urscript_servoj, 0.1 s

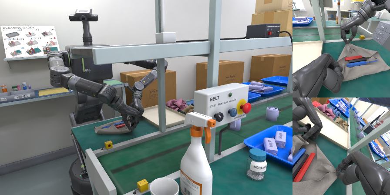R joints 83 9 -97 46 119 -49 -55, 612 15 38, 0 2 -100, 23 97 2, 0, tips 16 36 123, 23 47 124, 5 43 123, -10 43 56, -22 42 51. L joints 69 51 -99 116 16 -37 117, 448 80 16, 0 -62 -79, -100 -7 5, 0, tips 21 -44 80, 18 -48 125, 6 -43 75, -10 -40 67, -22 -39 60. Torso joints 246. Base. Camera 1483 -398 461, -83 48 -27, 51 86 -5
servoj([1.4524, 0.1624, -1.6849, 0.7942, 2.0746, -0.8584, -0.9516]) # right
rq_move(255) # right
set_thumb([0.016, 0.036, 0.123]) # right
set_index([0.023, 0.047, 0.124]) # right
set_middle([0.005, 0.043, 0.123]) # right
set_ring([-0.010, 0.043, 0.056]) # right
set_little([-0.022, 0.042, 0.051]) # right
servoj([1.1970, 0.8919, -1.7366, 2.0217, 0.2828, -0.6490, 2.0465]) # left
rq_move(255) # left
set_thumb([0.021, -0.044, 0.080]) # left
set_index([0.018, -0.048, 0.125]) # left
set_middle([0.006, -0.043, 0.075]) # left
set_ring([-0.010, -0.040, 0.067]) # left
set_little([-0.022, -0.039, 0.060]) # left
set_torso([0.246])
set_base([0.000, 0.000, 0.0000])

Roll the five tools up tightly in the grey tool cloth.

servoj([1.4520, 0.1620, -1.6845, 0.7928, 2.0751, -0.8587, -0.9524]) # right
set_thumb([0.017, 0.049, 0.119]) # right
set_index([0.021, 0.040, 0.121]) # right
set_middle([0.005, 0.039, 0.121]) # right
set_little([-0.021, 0.041, 0.052]) # right
servoj([1.1985, 0.8916, -1.7377, 2.0223, 0.2852, -0.6495, 2.0455]) # left
set_ring([-0.010, -0.040, 0.066]) # left
set_base([0.000, 0.000, 0.0002])
